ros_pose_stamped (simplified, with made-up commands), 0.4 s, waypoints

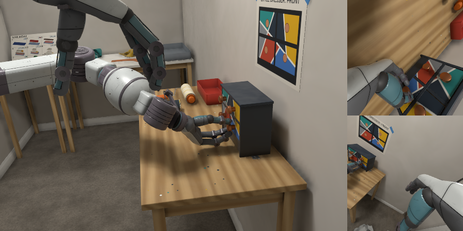R 687 -249 414, 0 0 -100, 100 0 0, 119, tips 21 -14 152, 30 130 154, 6 130 155. L 996 217 87, 100 0 0, 0 -33 94, 20, tips 29 -38 153, 34 -80 154, 8 -76 154. Base. Camera 749 -717 536, 7 92 -38, 99 -10 -7
right_pose: {position: {x: 0.6867, y: -0.2494, z: 0.4143}, orientation: {x: -0.707, y: -0.707, z: 0.000, w: 0.000}}
right_gripper: {position: 0.1190}
right_thumb: {thumb_x: 0.0213, thumb_y: -0.0136, thumb_z: 0.1519}
right_index: {index_x: 0.0299, index_y: 0.1296, index_z: 0.1536}
right_middle: {middle_x: 0.0058, middle_y: 0.1302, middle_z: 0.1545}
left_pose: {position: {x: 0.9955, y: 0.2171, z: 0.0874}, orientation: {x: 0.575, y: 0.409, z: 0.578, w: 0.410}}
left_gripper: {position: 0.0200}
left_thumb: {thumb_x: 0.0288, thumb_y: -0.0376, thumb_z: 0.1533}
left_index: {index_x: 0.0336, index_y: -0.0797, index_z: 0.1542}
left_middle: {middle_x: 0.0082, middle_y: -0.0764, middle_z: 0.1536}
base: {forward: 0.0000, left: 0.0000, turn_left: 0.000}

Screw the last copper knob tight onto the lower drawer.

right_pose: {position: {x: 0.6869, y: -0.2496, z: 0.4146}, orientation: {x: -0.707, y: -0.707, z: 0.000, w: 0.001}}
right_thumb: {thumb_x: 0.0212, thumb_y: -0.0135, thumb_z: 0.1519}
left_pose: {position: {x: 0.9905, y: 0.2168, z: 0.0871}, orientation: {x: 0.578, y: 0.408, z: 0.578, w: 0.407}}
left_gripper: {position: 0.0498}
left_thumb: {thumb_x: 0.0221, thumb_y: -0.0229, thumb_z: 0.1533}
left_index: {index_x: 0.0336, index_y: -0.0935, index_z: 0.1552}
left_middle: {middle_x: 0.0092, middle_y: -0.0935, middle_z: 0.1546}
